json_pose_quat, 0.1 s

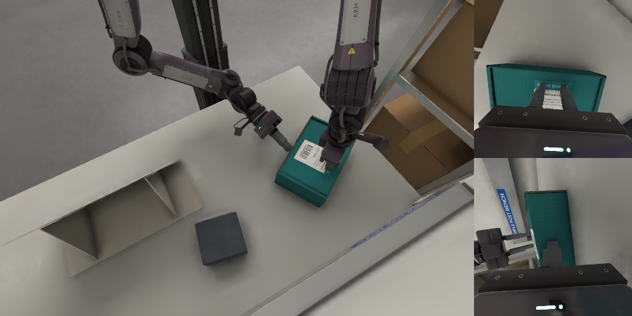R 452 -60 55, 94 11 -33, -33 -4 -94, 0. L 582 -17 99, 13 5 -99, 33 -94 0, 30. Base. Camera 665 -385 734, -38 23 -90, 62 79 -6
{"right": {"position": [0.452, -0.060, 0.055], "rotation": [0.432, -0.610, 0.542, -0.383], "gripper": 0.000}, "left": {"position": [0.582, -0.017, 0.099], "rotation": [0.012, -0.983, -0.168, -0.070], "gripper": 0.030}, "base": [0.000, 0.000, 0.000]}

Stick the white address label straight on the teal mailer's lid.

{"right": {"position": [0.456, -0.057, 0.056], "rotation": [0.432, -0.611, 0.543, -0.382]}, "left": {"position": [0.555, -0.027, 0.092], "rotation": [0.010, -0.983, -0.168, -0.069]}}
